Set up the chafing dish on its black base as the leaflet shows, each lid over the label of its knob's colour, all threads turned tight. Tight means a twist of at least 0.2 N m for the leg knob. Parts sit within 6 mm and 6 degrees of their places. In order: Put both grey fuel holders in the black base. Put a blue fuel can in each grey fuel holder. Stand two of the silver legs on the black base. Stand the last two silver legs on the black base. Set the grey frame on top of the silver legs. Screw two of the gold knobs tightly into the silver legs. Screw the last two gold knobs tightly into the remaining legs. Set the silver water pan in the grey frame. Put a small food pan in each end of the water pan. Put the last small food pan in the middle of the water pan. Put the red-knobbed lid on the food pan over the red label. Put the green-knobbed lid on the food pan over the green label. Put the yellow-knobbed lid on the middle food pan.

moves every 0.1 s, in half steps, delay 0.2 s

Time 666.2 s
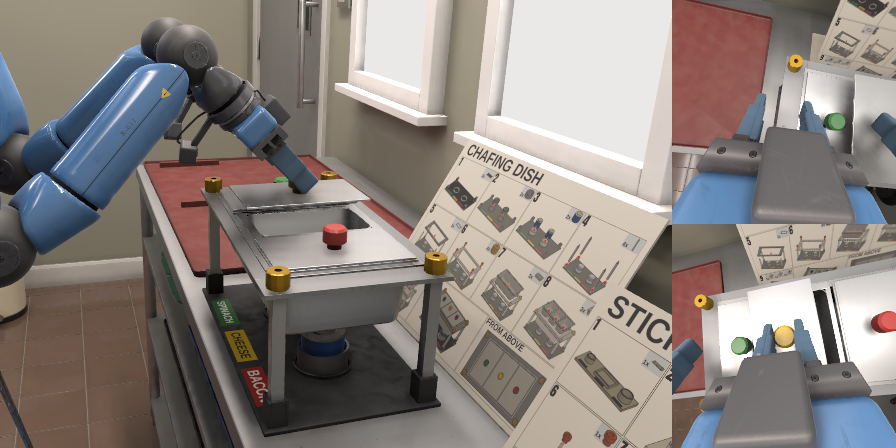C518 R494562489564573523533501406029e406570440 L479562529565573522533500406050e378569523

hold
hold
R504500488
R509502475498500501500
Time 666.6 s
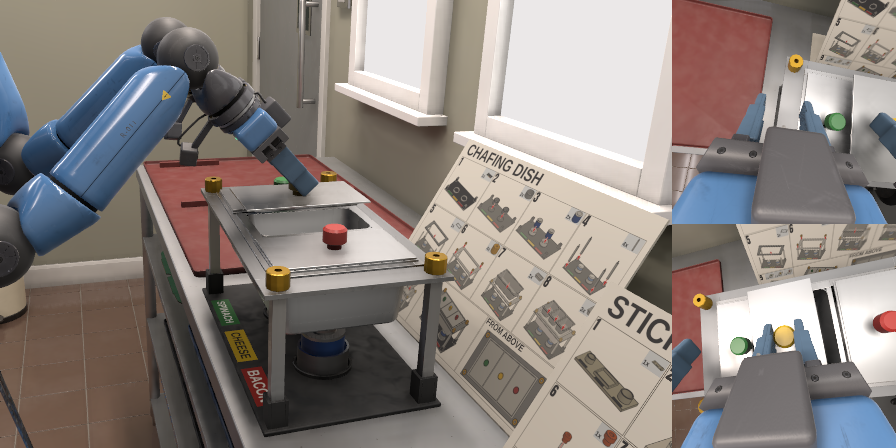C518 R494563489564573523533501406029e406570440 L479562529565573522533500406050e379569523

R513504469
R513506469
R510514476
R505520485
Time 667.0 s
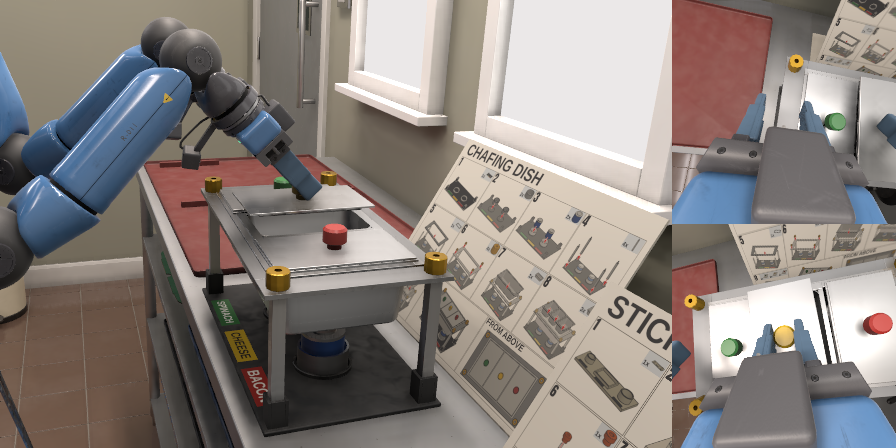C518 R495563485564574523533500406029e406570438 L479562529565573522533500406050e379569523

R501522493
R499520498
hold
R500502500
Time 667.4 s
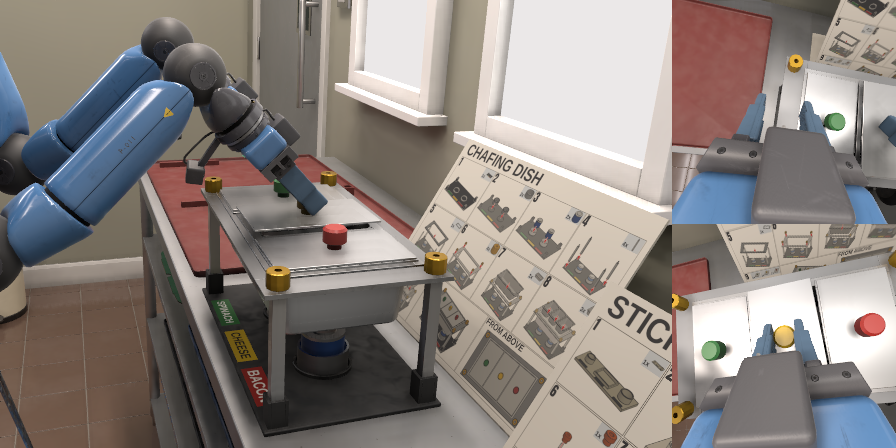C518 R497567481564574523533500406029e404571436 L479562529565573522533500406050e379569523

hold
hold
R498500501500500500521
hold
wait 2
